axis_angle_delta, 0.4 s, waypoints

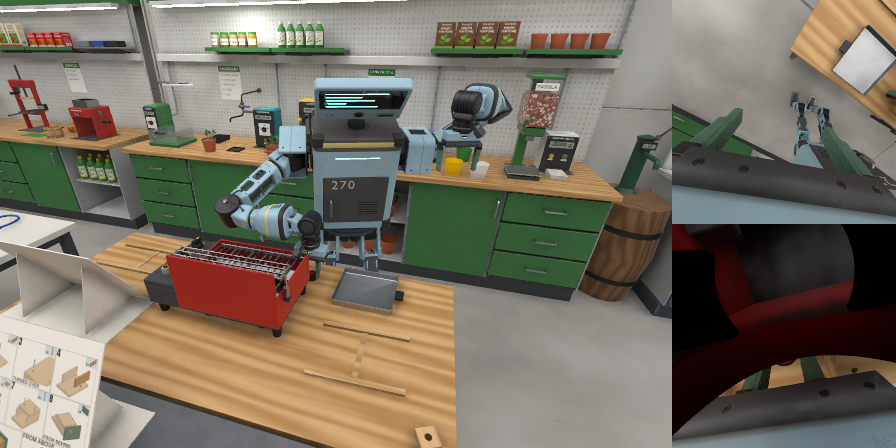R 358 -184 882, 0 0 -100, -34 -94 0, 34. L 298 314 1258, 0 0 -100, 0 -100 0, 110. Base. Camera 1380 -165 1615, -89 6 -46, 6 100 0

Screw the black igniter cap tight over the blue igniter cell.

right position: 0.0 0.0 0.7; gripper: 2.6
base: 0.0 0.0 0.0
